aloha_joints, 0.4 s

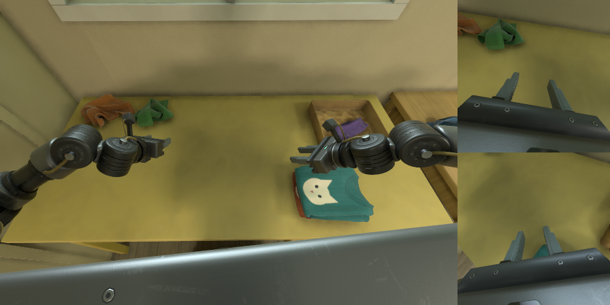R joints 65 72 -95 135 -27 -31 85, 428 -263 952, 50 45 -74, 67 -74 0, 38. L joints 43 42 -56 125 -58 -63 112, 535 192 948, 72 -19 -67, -26 -96 0, 59. Torso joints 802. Base. Head -6 57. Camera 119 -7 1484, 54 -5 -84, -10 -100 0
[0.743, 0.738, -0.979, 2.178, -1.011, -1.099, 1.963, 0.54, 1.135, 1.254, -1.654, 2.360, -0.470, -0.535, 1.478, 0.35, 0.802, 0.000, 0.000, 0.000, -0.100, 1.001]

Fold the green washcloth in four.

[0.742, 0.689, -0.981, 2.095, -0.975, -1.175, 1.969, 0.51, 1.136, 1.254, -1.654, 2.359, -0.469, -0.533, 1.477, 0.35, 0.802, 0.000, 0.000, 0.000, -0.098, 1.000]
